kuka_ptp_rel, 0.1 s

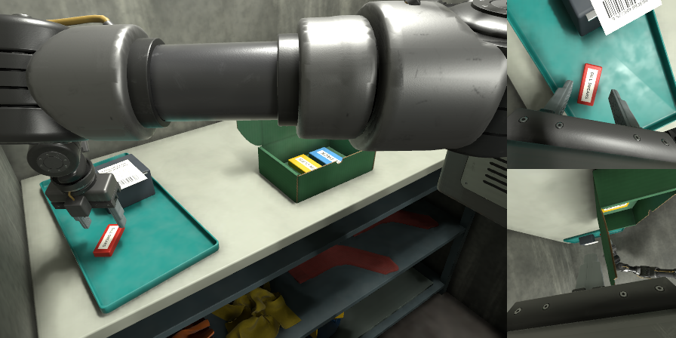R joints 79 30 -85 56 -50 50 38, 660 -139 180, -2 90 -43, -100 -2 1, 0. L joints 96 62 -122 73 -51 15 -106, 556 564 65, 22 -14 -97, -52 -85 0, 62. Torso joints 788. Base. Camera -79 560 523, 74 -40 -54, -50 -86 -4

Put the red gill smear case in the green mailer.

R: PTP_REL {A1 0.02, A2 -0.05, A3 -0.04, A4 -0.08, A5 0.00, A6 0.04, A7 0.00}
R: GRIP(0.1)
L: PTP_REL {A1 -0.09, A2 -0.04, A3 -0.03, A4 -0.11, A5 0.10, A6 0.06, A7 -0.03}
